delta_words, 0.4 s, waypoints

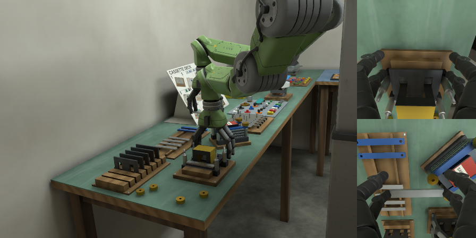R 86 335 1241, 0 100 0, 87 0 -50, 90, tips 18 -53 146, 18 53 146, -18 54 146, -18 -54 146. L 91 417 1008, -1 100 0, 86 0 -50, 106, tips 18 61 147, 18 -61 147, -18 -61 147, -18 63 146. Base. Camera 464, -2 28 96, 100 7 0

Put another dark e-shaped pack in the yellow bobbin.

R right 0 open 1t500501500i500500500m500490501r500510501 L left 6 up 53 away 3 open 1t500500500i500500500m500500500r500499501 B500500500
